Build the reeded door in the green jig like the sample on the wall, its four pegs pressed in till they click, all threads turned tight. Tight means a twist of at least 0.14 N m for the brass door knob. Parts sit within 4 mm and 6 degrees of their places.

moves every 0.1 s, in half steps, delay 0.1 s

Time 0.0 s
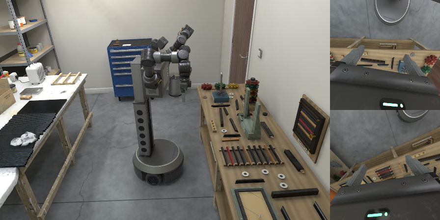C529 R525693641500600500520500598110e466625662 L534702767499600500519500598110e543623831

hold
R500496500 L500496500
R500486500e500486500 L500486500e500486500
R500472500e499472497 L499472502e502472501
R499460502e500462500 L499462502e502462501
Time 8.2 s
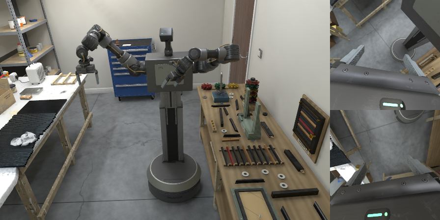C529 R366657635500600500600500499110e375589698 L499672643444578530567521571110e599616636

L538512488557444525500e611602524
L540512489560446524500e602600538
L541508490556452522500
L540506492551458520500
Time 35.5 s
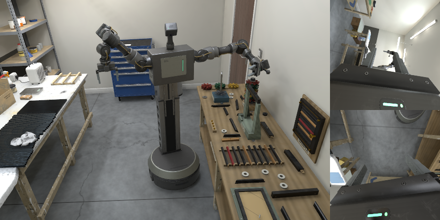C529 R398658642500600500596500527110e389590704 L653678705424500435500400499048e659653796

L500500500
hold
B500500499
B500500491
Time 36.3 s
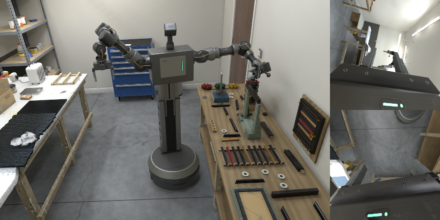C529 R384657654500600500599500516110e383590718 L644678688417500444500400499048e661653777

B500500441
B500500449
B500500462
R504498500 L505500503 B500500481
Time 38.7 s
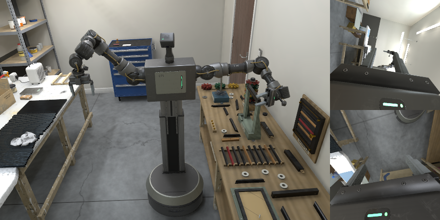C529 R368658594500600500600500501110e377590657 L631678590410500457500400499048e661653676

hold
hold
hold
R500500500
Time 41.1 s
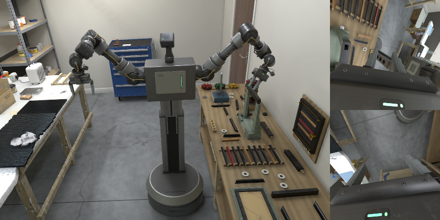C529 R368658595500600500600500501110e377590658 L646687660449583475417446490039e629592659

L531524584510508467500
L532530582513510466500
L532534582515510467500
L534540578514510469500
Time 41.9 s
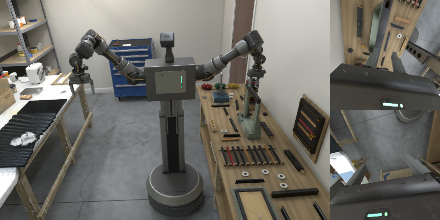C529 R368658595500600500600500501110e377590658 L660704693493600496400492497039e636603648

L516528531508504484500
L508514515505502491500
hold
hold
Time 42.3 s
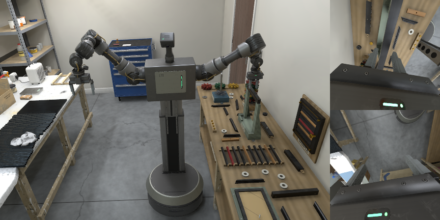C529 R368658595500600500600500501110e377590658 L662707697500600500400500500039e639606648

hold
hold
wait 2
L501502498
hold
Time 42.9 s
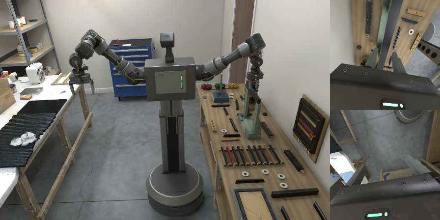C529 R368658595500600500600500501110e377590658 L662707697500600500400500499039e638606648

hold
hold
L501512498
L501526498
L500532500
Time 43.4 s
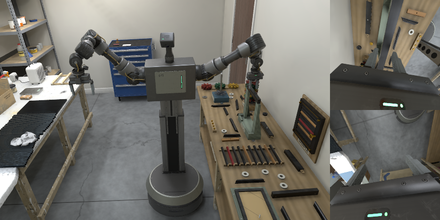C529 R368658595500600500600500501110e377590658 L662709697500600500400500500039e639607648

L502530501
L500528500
L500522500
L498514499
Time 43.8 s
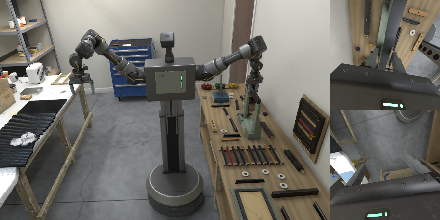C529 R369658595500600500600500501110e377590658 L662715697500600500400500499039e642610649

hold
hold
L500498500500500500461
hold
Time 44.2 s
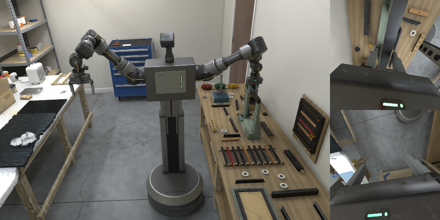C529 R368658595500600500600500501110e377590658 L662717697500600500400500500039e643611650

hold
hold
L502496501
L502480501
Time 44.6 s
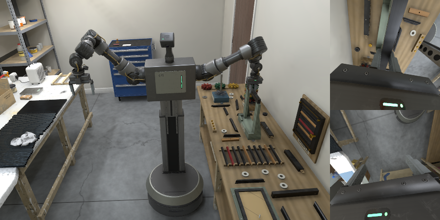C529 R368658595500600500600500501110e377590658 L662717697500600500400500500022e643611650

L500460500
L497452501
L497456501
L498476499
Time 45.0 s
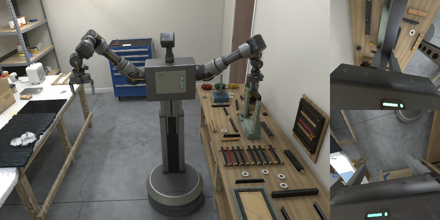C529 R369658595500600500600500501110e377590658 L662709697500600500400500499021e638606649

L500492500
Le503506495
hold
hold
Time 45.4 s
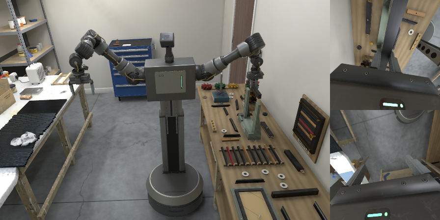C529 R368658595500600500600500501110e377590658 L662707697500600500400500500021e638606648

L475510500
L447522502
L428538503
L419554503
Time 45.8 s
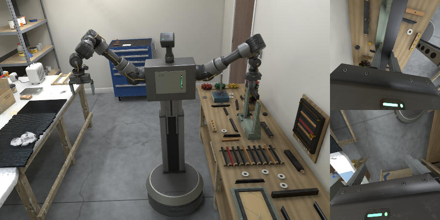C529 R369658595500600500600500501110e377590658 L657710697500600500400500500021e639607647

L427572502
L438586502e546558529
L459598501e553574537
L479604498e550580538
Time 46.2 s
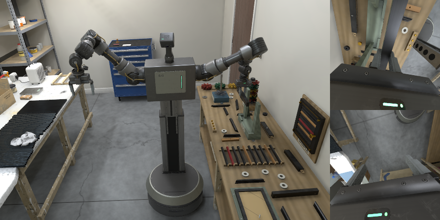C529 R368658595500600500600500501110e377590658 L641725698500600500400500500021e646615652

L496604495
L509604496
L521602495500500500500
L528598494
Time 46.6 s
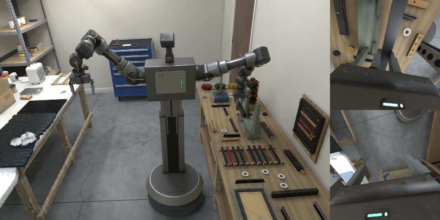C529 R369658595500600500600500501110e377590658 L639749697500600500400500499021e656633660

L534590495
L538578497
L541560499
L543544500
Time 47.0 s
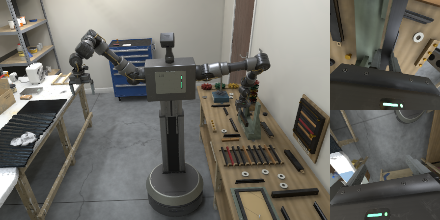C529 R369658595500600500600500501110e377590658 L648771696500600500400500499021e660648668

L541532499
L536524501
L520512501
L506504501
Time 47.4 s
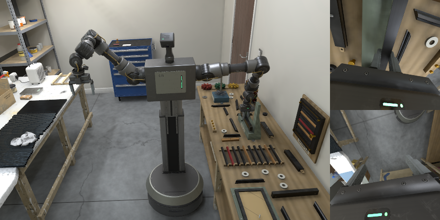C529 R368658595500600500600500501110e377590658 L656778696500600500400500499021e661652670

hold
hold
hold
hold
L500508500
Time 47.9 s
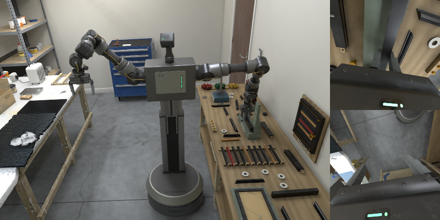C529 R368658595500600500600500501110e377590658 L656778696500600500400500499021e661652670

L501520503
L501524503
L500522500
L501520498
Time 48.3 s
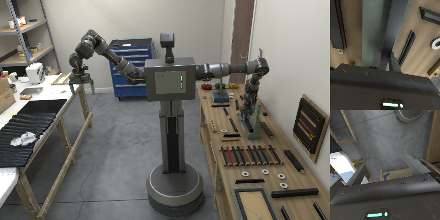C529 R369658595500600500600500501110e377590658 L657782697500600500400500499021e661655672

L498518499
L498510499
L498502499
hold
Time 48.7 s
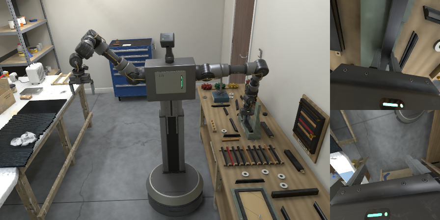C529 R369658595500600500600500501110e377590658 L657786697500600500400500499021e661658674

hold
hold
L497500501500500500513
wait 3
L503496499
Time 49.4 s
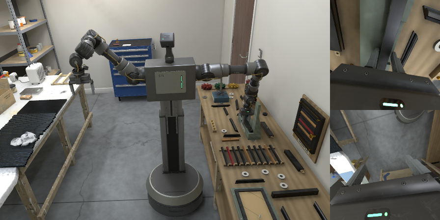C529 R368658595500600500600500501110e377590658 L656786697500600500400500499034e661658674

L501478498
L500456500
L504442502
L508434502500500500503
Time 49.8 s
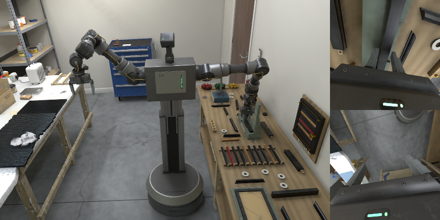C529 R369658595500600500600500501110e377590658 L657779697500600500400500499034e661651670

L524426506
L542422506500500500506
L558424497
L566436482500500500508
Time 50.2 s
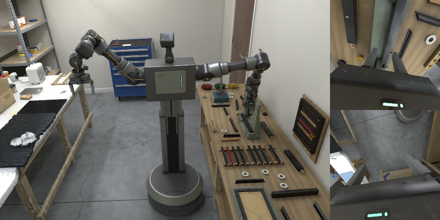C529 R368658595500600500600500501110e377590658 L663763697500600500400500499043e658639663

L569468459
L568508443
L562542438499498502500
L555562443500496500500
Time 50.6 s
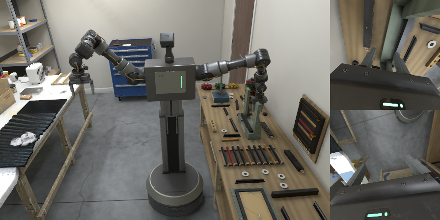C529 R368658595500600500600500501110e377590658 L678759687500600500400500499051e657637661

L550574452
L548580460
L548578469
L548572478
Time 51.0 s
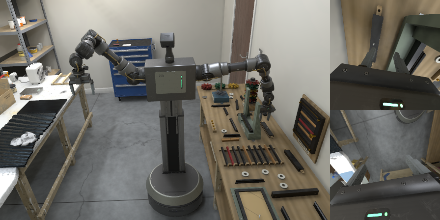C529 R369658595500600500600500501110e377590658 L689775677500600500400500498051e661652667

L539556486
L528540494
L514520498
hold
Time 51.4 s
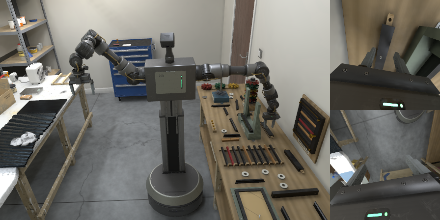C529 R369658595500600500600500501110e377590658 L697787675500600500400500497051e661663673

hold
L500498500500500500500
hold
L500500500
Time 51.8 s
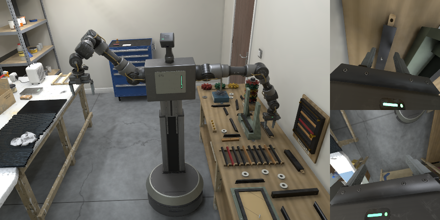C529 R368658595500600500600500501110e377590658 L697787675500600500400500497051e661663673

hold
hold
L498514499
L499530497
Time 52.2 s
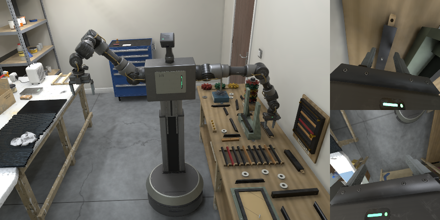C529 R368658595500600500600500501110e377590658 L697787675500600500400500498051e661664673

L501538498
L502538501
L500536500
L498530499
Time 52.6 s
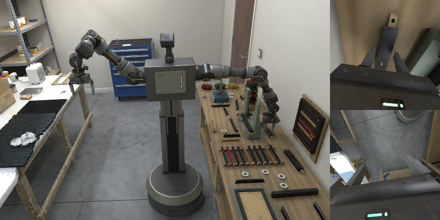C529 R369658595500600500600500501110e377590658 L697795675500600500400500497051e661672678

L498516499
L500504500
hold
L500500500500500500460
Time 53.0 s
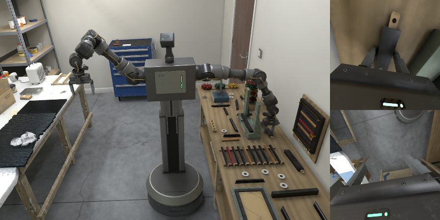C529 R368658595500600500600500501110e377590658 L697798674500600500400500497051e661675679

L500500500500500500460
L500500500500500500460
L500500500500500500464
L500496500
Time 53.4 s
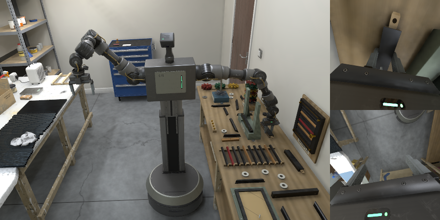C529 R368658595500600500600500501110e377590658 L697798674500600500400500497036e661675679

L500478500
L502460501
L500452500
L497456501
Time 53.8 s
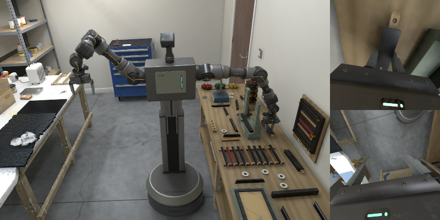C529 R369658595500600500600500501110e377590658 L697793674500600500400500497036e661670677

L498474499
L499492502
hold
L502500501
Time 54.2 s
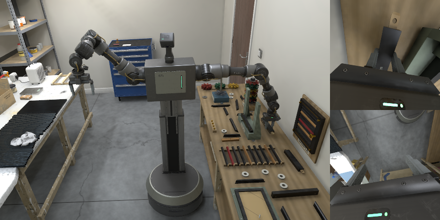C529 R368658595500600500600500501110e377590658 L697788675500600500400500497036e661664673

L501496498
L501474489
L503448481
L502424474
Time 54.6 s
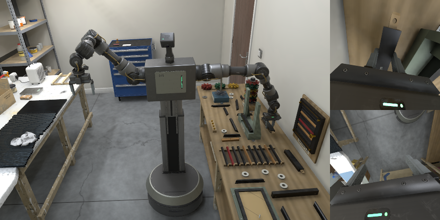C529 R369658595500600500600500501110e377590658 L698783672500600500400500497036e661659670

L501408467
L500398466e483414446
L494396468e478412452
L489398469e473414461
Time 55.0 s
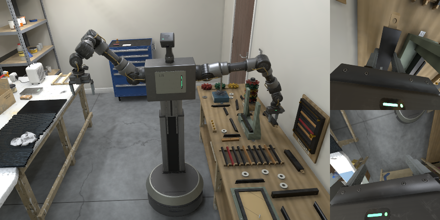C529 R369658595500600500600500501110e377590658 L697761665500600500400500497036e658640660

L486398470
L481398472
L475402474
L467402476
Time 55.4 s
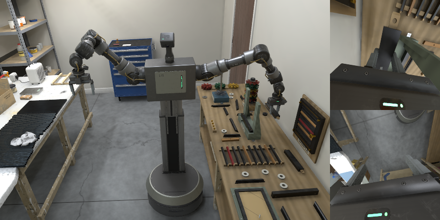C529 R369658595500600500600500501110e377590658 L693739659500600500400500497036e649621653

L460404477
L450410479
L440416480
L426426482e430428479
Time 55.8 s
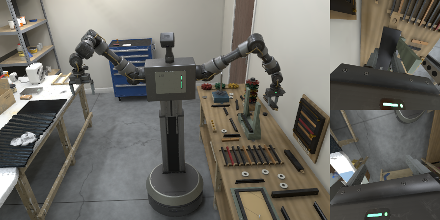C529 R369658595500600500600500501110e377590658 L682719654501600500400501497036e636602650

L415440485e429434485
L414464487e449436546
L417484490e477448612
L417500495e497472618
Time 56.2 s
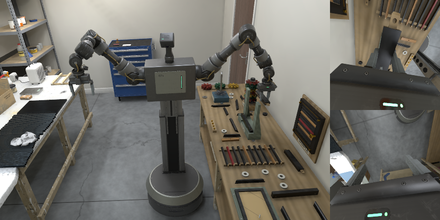C529 R368658594500600500600500501110e377590658 L664710651501600500400501497036e625589660

L411522497e511498587
L409542493e530520563
L416556488e550544547
L432556487e558556532
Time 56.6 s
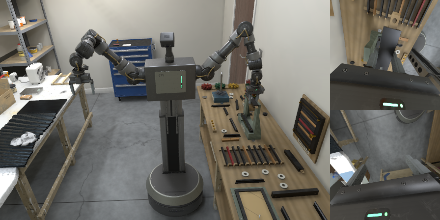C529 R368657595500600500600500501110e377590658 L647717650500600500400500497036e628590673

L450546492e547550513
L470530498
hold
hold
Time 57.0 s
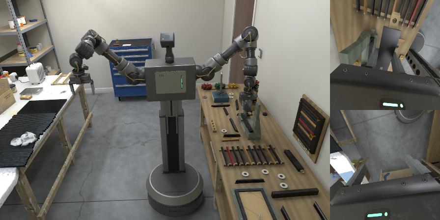C529 R369657595500600500600500501110e377590658 L637726649500600500400500497036e638600677

L498498499
hold
B502500500
B508500500
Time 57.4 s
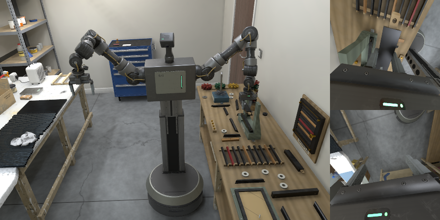C529 R368658595500600500600500501110e377590657 L637726648500600500400500497036e638600676

B517500500
B527500500
B536500500
B544500500
